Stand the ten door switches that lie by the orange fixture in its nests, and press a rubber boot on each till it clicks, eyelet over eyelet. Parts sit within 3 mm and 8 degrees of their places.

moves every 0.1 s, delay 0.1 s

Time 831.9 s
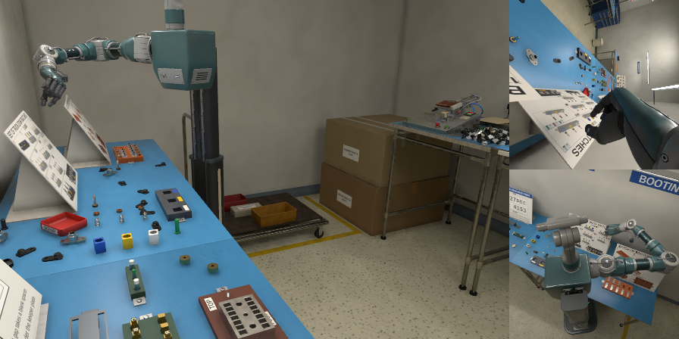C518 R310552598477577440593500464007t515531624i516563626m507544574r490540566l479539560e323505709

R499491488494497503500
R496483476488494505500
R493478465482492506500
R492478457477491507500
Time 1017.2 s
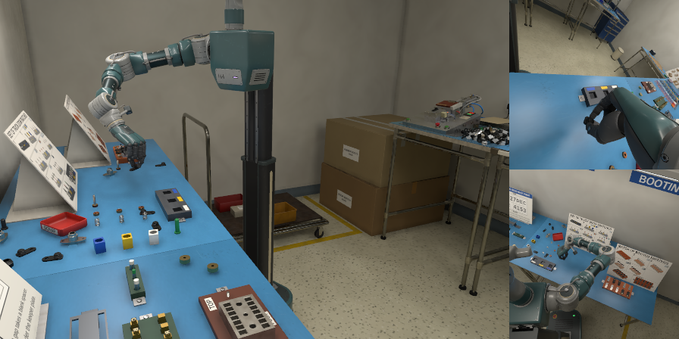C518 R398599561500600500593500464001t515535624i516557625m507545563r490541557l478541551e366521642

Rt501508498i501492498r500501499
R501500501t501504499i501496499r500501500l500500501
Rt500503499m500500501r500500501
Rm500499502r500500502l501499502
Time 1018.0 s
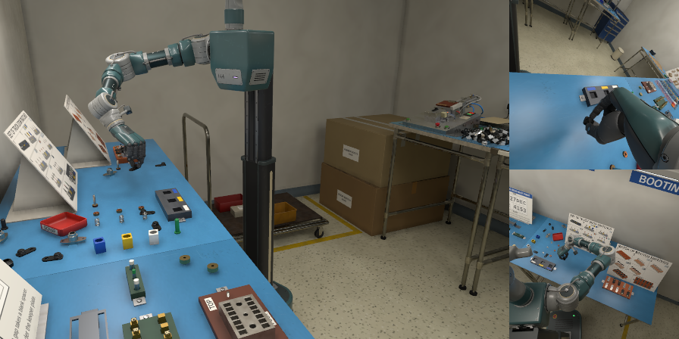C518 R398599562500600500593500464002t515534624i516558626m507544566r490542558l479541553e366521643

B532497499
B540496499
B544495499
B544495499
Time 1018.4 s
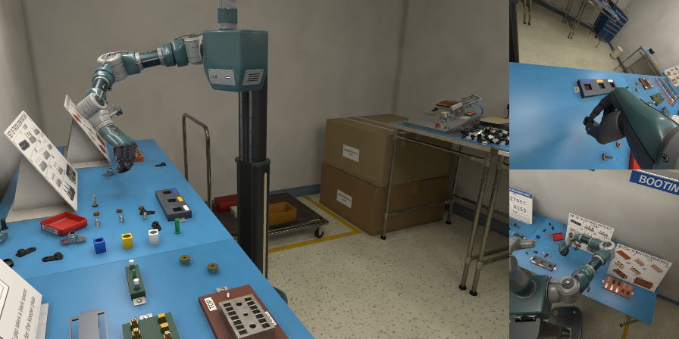C518 R389599554500600500593500463002t515534624i516558626m507544566r490541559l479541553e358521635

B540496499
B534497499
B525498500
B515498500
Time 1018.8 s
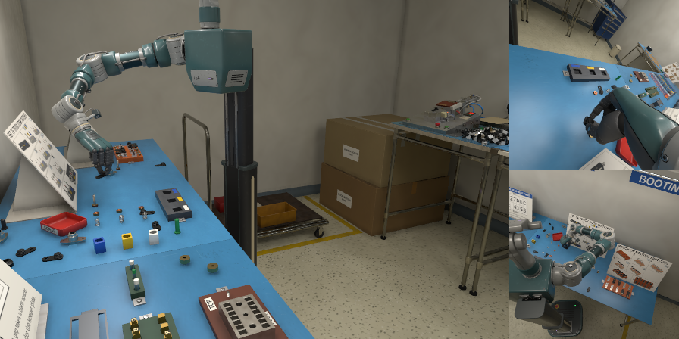C518 R376599542500600500593500463002t515534624i516558626m507544566r490541559l479541553e345521623

hold
hold
hold
hold
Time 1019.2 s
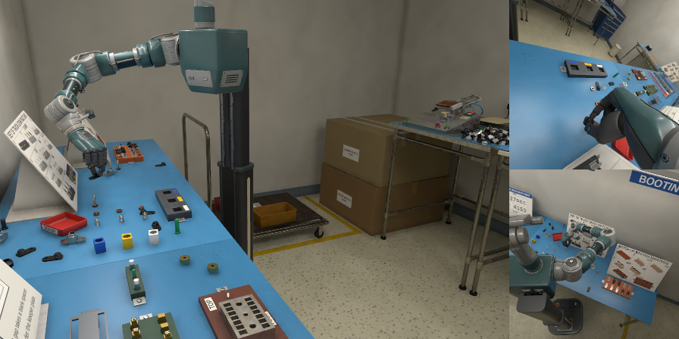C518 R374599540500600500593500463002t515534624i516558626m507544566r490541559l479541553e342521621

hold
hold
hold
hold
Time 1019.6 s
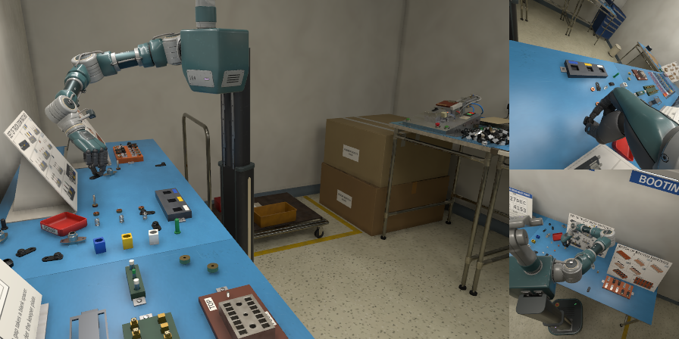C518 R374599540500600500593500463002t515534624i516558626m507544566r490541559l479541553e342521621

R498495518500502500500
R493491537500505500500
R489490554500508500500
R488491561500509500500
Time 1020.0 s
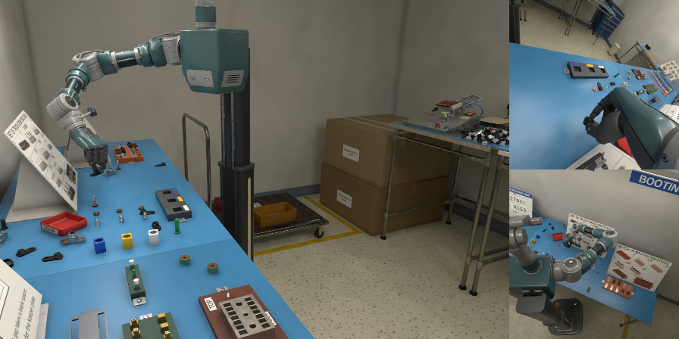C518 R372597546500600500592500460002t515534624i516558626m507544566r490541559l479541553e341519629

R488493564500509500500
R488494563500509500500t501506499i501494498
R488495563500509500500t501507499i501492498r500501499
R488496563501508500500t501508498i502491497m500501498l500500499
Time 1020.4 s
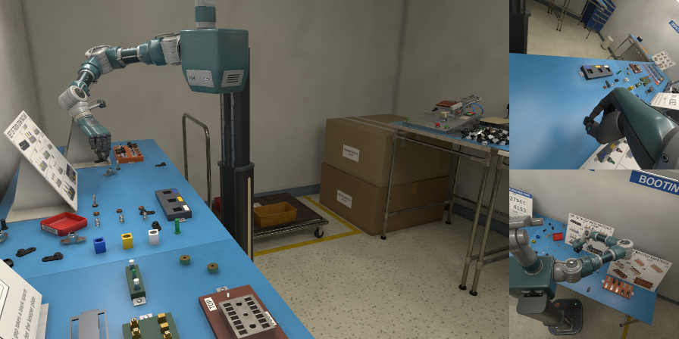C518 R366594573500600499586500448002t515534624i516558626m507544566r490541559l479541553e343514658

R488497564501509500500t501509497i502491497r499501498
R487498563501509500500t501510497i502490496m500501498l500501498
R487499564500509500500i501490496m500500498r500501498
R487499563500509500500t501510497
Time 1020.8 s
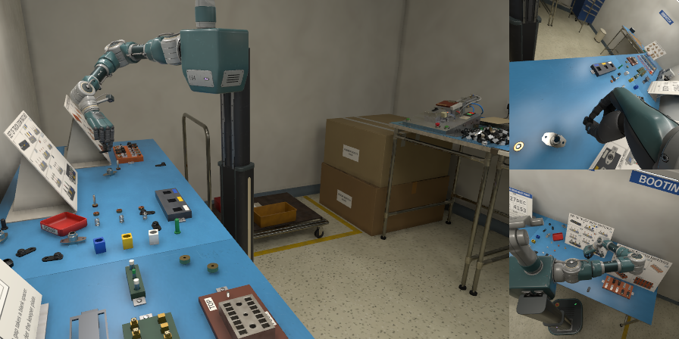C518 R360593600500600500578500438002t516534624i517557625m507545564r490542557l478541552e355508683

R487500564501509500500e537484539
R487501564501509500500e537488533
R487503563500509500500e535489528
R487503563500508500500t501507498i501494498e533490523
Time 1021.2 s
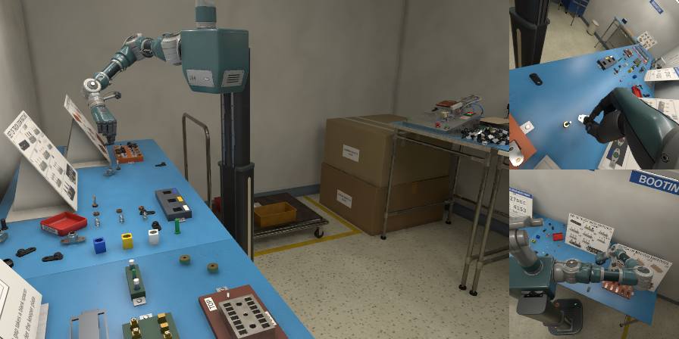C518 R354593627500600500569500428001t516534624i516556625m507545563r490543556l478542551e371501700

R487504563501508500500t500504499i500497499m500500501r500500501l500500501e527493517
R487505564501509500500t501505499m500500502r500499502l501499502e524497514
R487505563500509500500i501495499e520498511
R487507563500509500500e513502507
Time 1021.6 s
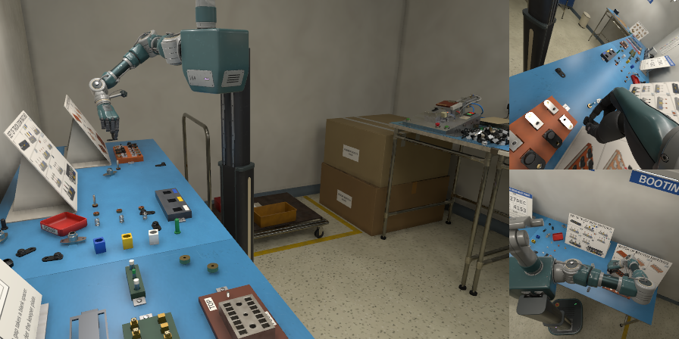C518 R347595654500600499559500420002t516534624i516557625m507545564r490543557l478542552e384498708

R486507562501509500500t500506498i501493498e510504505
R486508561501509500500
R488509555501508500500
R490509547501507500500t501508498i501492498
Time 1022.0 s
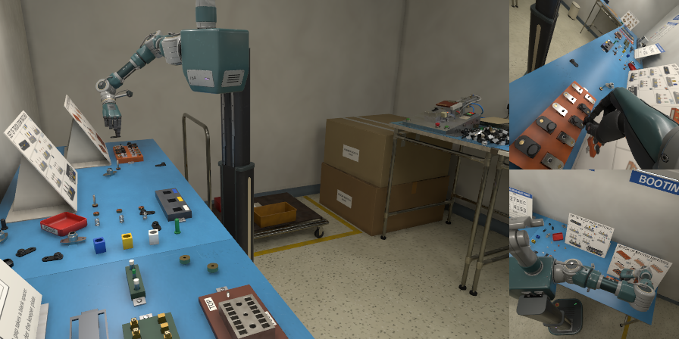C518 R341598681500600499548499412002t515534624i516557626m507545565r490542558l479541553e389499711

R493508535501505500500t501509498m500500499r499501499l500501499
R495507523501503500500i501491497r499501498
R498507511l500501499
R499507503m500500499l500500499e495509498
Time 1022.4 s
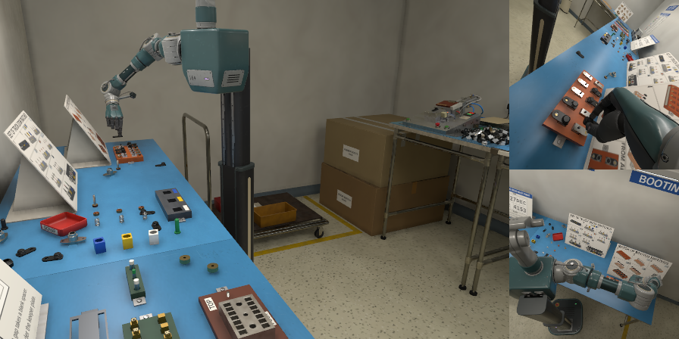C518 R338601697500600500541500409001t515535624i516557626m507545564r490543557l479542552e387502710

R500505499
R501503498
hold
hold
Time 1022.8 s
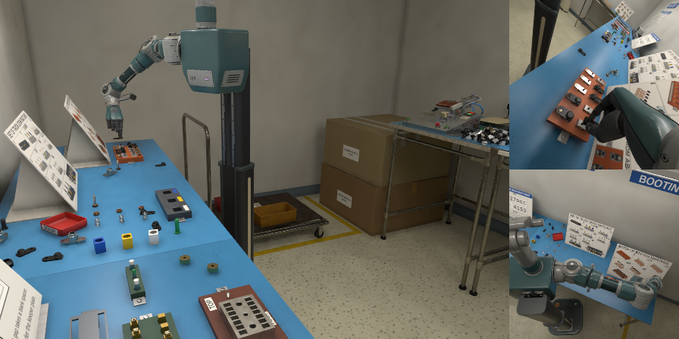C518 R337604698500600500541500409001t515535624i516557626m507545563r490543556l478542551e386504710

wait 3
R501499497
hold
R502499497
hold
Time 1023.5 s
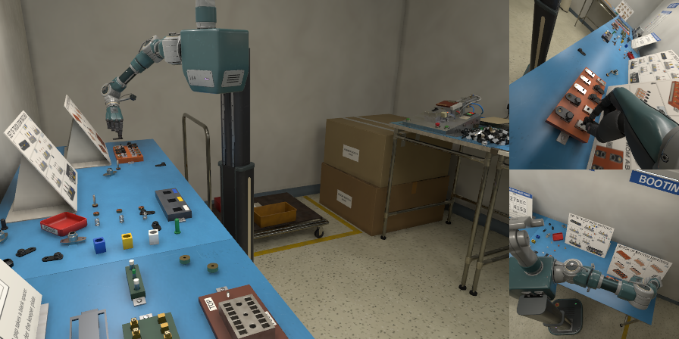C518 R337604698500600500541500409001t515535624i516557626m507545563r490543556l478542551e386504710

hold
hold
R500500499
R500503498
R500504498500499501500
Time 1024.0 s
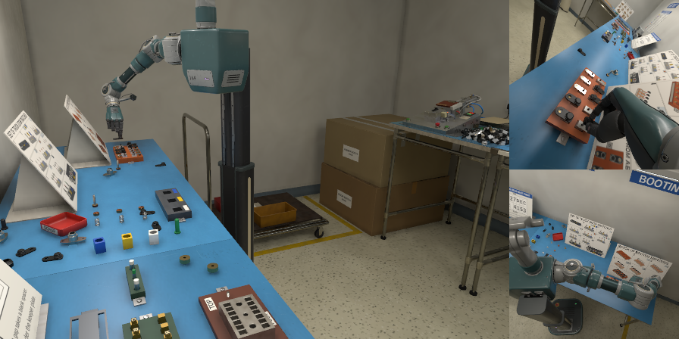C518 R338604697500600500541500409001t515535624i516557626m507545563r490543556l478542551e386504710

R500505498
R501505498500499500500
R501505497500499500500
R501505498
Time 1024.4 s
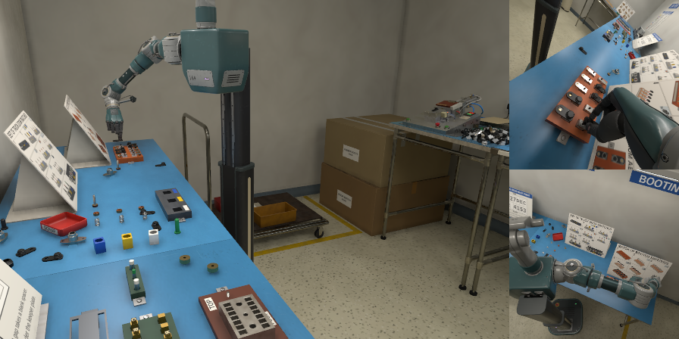C518 R337606697499600500542500409001t515535624i516557626m507545563r490543556l478542551e385505709

R501505499
R501505499
R501505498
R501505498
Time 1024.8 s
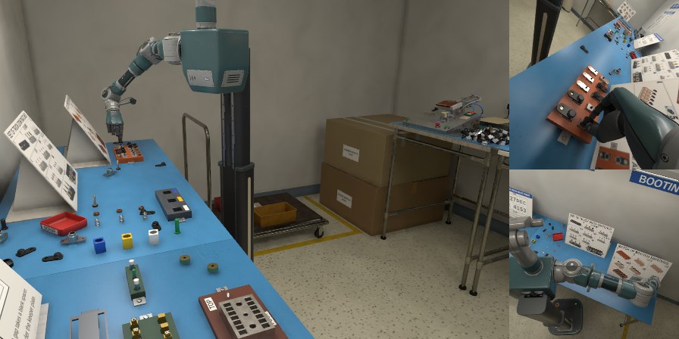C518 R337609697499600500543500410002t515534624i516557626m507545563r490543556l478542551e383506709

R501505499
R501505499
R501504498
R501503498
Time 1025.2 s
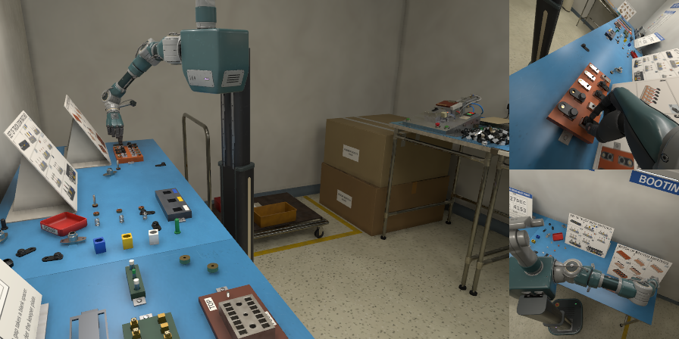C518 R337611697499600500543500410002t515534625i516557626m507545563r490543556l478542551e382507708

R501503498
Rt501510497
R501503498t502512496i502490496
hold
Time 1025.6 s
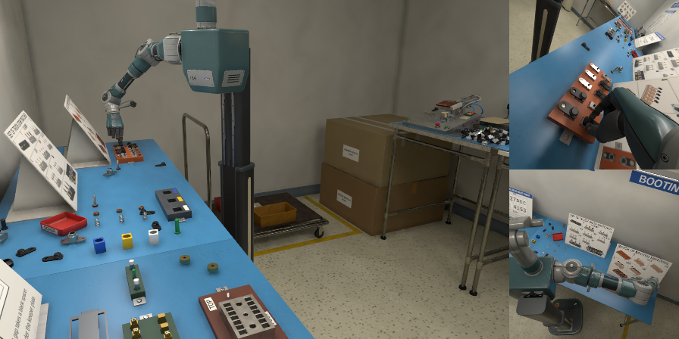C518 R337612697499600500543501409003t515533625i516557626m507545563r490543556l478542551e381508707

hold
Rt501513496
hold
R500499498
hold
R501500498
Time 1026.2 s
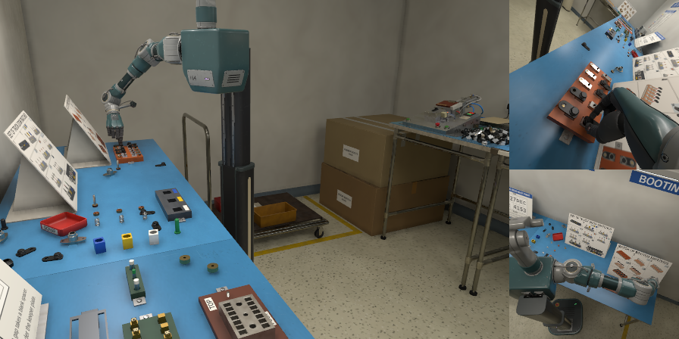C518 R337612697499600500543501409002t516534624i516557625m507545563r490543556l478542551e381508707

hold
R501499498
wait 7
R501499499
Rt501508498i501494498
Rt500501500i500499500
R501499498t500499500i500501500
Rt500498500i500501500
Rt500498500i500502500
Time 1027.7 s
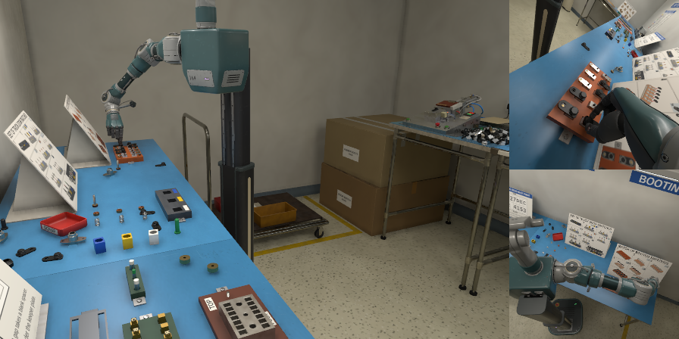C518 R337612697499600500543500410005t516532625i516559626m507545563r490543556l478542551e381508707

Rt500498500i500502500
Rt500493500i499508500m500499503r500499502l500499502
Rt500493500i499508500m500498504r501497504l501498503
Rt499495500m499499507r500498506l501498505
Rr500499504
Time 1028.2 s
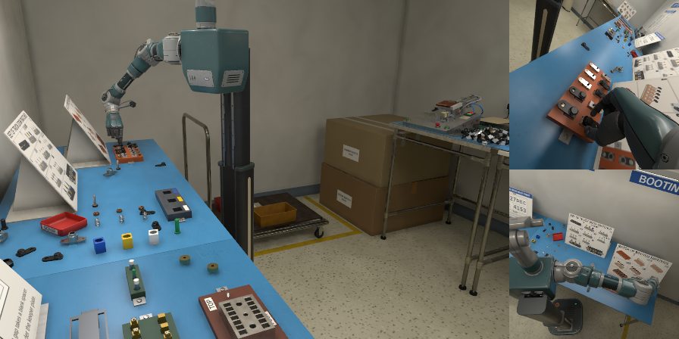C518 R337612697499600500543500410014t516526624i516566626m507544566r490541558l478540553e381508707

Ri500501500
Rm500500502r500500502l500500502
R501495499m500500502r500500502
R502485500m500500502r500500502l500500502
